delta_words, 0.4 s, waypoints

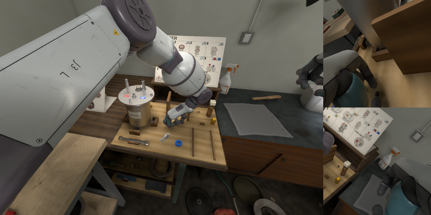R 472 210 328, -1 100 0, -1 0 100, 11, tips 24 36 133, 26 80 136, 9 54 93. L 77 553 495, 0 100 0, 95 0 30, 11, tips 24 -36 133, 26 -80 136, 8 -54 93. Base. Head 11 40. Camera 580, 0 64 77, 100 0 0

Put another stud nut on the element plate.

R right 0 open 1t500500500m500500499 L down 13 tipaway 0t500500500i500500500m500500500
